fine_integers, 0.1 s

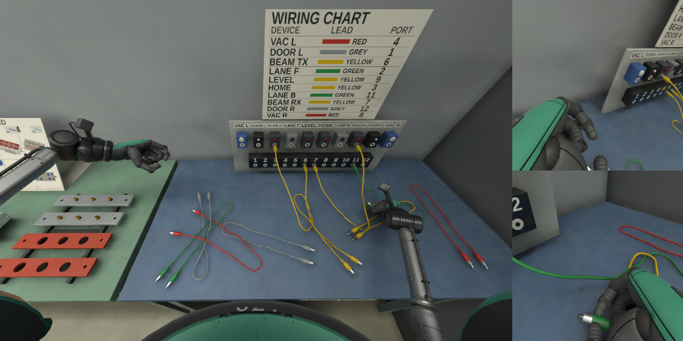R 463 -464 -1, 51 20 -84, 37 -93 0, 1, tips 19 33 107, 19 55 109, 7 43 67, -10 40 61, -21 40 55. L 481 290 217, -22 -73 -65, -97 24 5, 11, tips 17 -28 106, 17 -66 108, 6 -43 74, -10 -40 66, -22 -39 60. Base. Head 0 45. Camera 88 1 595, 70 0 -72, 0 -100 0
46350,-46363,-121,-28647,-5555,-8477,128,1858,3265,10720,1896,5466,10921,661,4321,6748,-981,4012,6105,-2073,3959,5468,48089,29032,21671,14735,-18378,6245,1110,1720,-2847,10645,1741,-6569,10755,642,-4344,7412,-990,-4018,6603,-2175,-3912,5955,0,0,0,-17,7842

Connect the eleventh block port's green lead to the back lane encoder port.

46255,-46246,-146,-28570,-5446,-8454,0,1952,5071,9594,2264,3442,9482,660,4321,6540,-982,4012,5874,-2061,3964,5312,48170,28987,21650,14739,-18374,6233,1138,1739,-2787,10636,1716,-6578,10757,641,-4346,7424,-993,-4010,6598,-2156,-3914,5966,1,13,1,-15,7822
